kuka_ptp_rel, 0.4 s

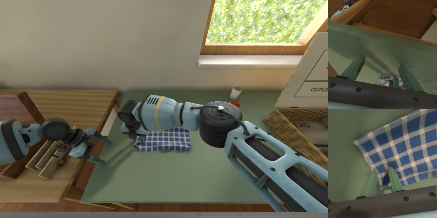R joints 106 -13 -101 59 87 -78 -98, 483 133 15, -1 0 -100, -15 -99 0, 28. L joints 107 72 -104 116 102 -52 -55, 409 272 34, 0 -48 -88, 100 1 0, 80. Torso joints 418. Base. Head 0 45. Camera 189 0 529, 71 0 -70, 0 -100 0

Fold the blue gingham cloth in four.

R: GRIP(0.0)
